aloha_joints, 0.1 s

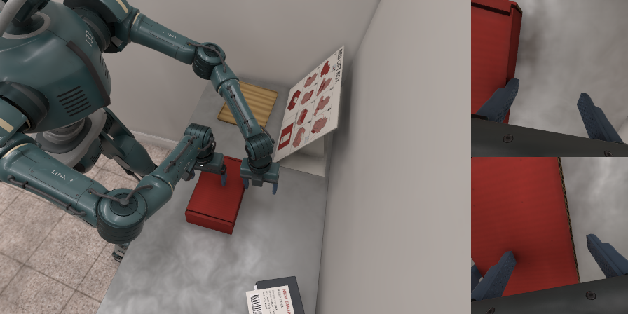R joints 77 12 -103 93 71 -75 -5, 416 14 837, 9 0 -100, -100 -1 -9, 97. L joints 74 6 -93 52 74 -71 -40, 586 36 827, 14 -1 -99, 99 1 14, 80. Torso joints 418. Base. Camera 595 -441 1658, -12 56 -82, 96 27 5
[1.293, 0.102, -1.632, 0.912, 1.298, -1.237, -0.691, 0.73, 1.351, 0.204, -1.793, 1.625, 1.238, -1.315, -0.086, 0.88, 0.418, 0.000, 0.000, 0.000]

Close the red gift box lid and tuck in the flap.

[1.293, 0.103, -1.632, 0.914, 1.296, -1.236, -0.689, 0.73, 1.336, 0.205, -1.803, 1.627, 1.224, -1.306, -0.079, 0.88, 0.418, 0.000, 0.000, 0.000]
